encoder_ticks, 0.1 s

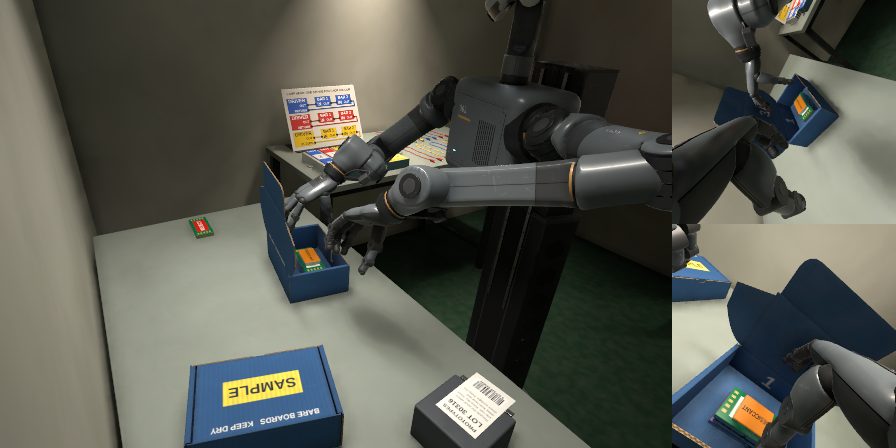R joints 32 37 -52 121 11 -83 61, 536 -37 148, 11 2 -99, 98 14 11, 96, tips 17 -16 121, 29 106 123, 6 107 125, -18 107 121. L joints 38 98 -54 141 66 -30 -13, 490 202 194, 40 12 -91, -30 95 0, 66, tips 17 -6 124, 27 -88 125, 6 -88 125, -16 -88 121. Torso joints 661. Base. Camera 702 889 644, -22 -86 -46, -97 23 3
2411,2466,1452,3427,2173,1108,2744,96,17,-16,121,29,106,123,6,107,125,-18,107,121,2485,3169,1435,3651,2799,1710,1900,66,17,-6,124,27,-88,125,6,-88,125,-16,-88,121,661,0,0,2048

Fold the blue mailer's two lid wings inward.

2366,2516,1443,3522,2022,1144,2784,96,17,-13,121,29,106,124,6,107,125,-18,107,121,2484,3168,1435,3651,2799,1710,1900,65,17,-5,124,28,-88,125,6,-88,125,-17,-88,121,662,0,0,2048
